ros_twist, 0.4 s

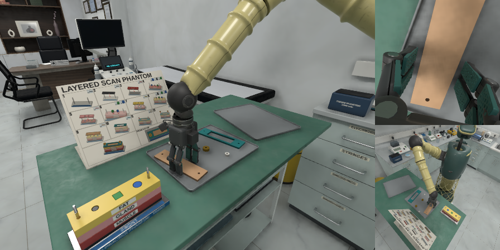R 702 -55 26, 1 -1 -100, -14 -99 1, 70. Camera 404 385 431, 48 -75 -44, -85 -53 -2

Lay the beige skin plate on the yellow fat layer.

twist: {linear: {x: 0.000, y: 0.000, z: -0.007}, angular: {x: 0.00, y: 0.00, z: 0.00}}
gripper: {position: 0.043}
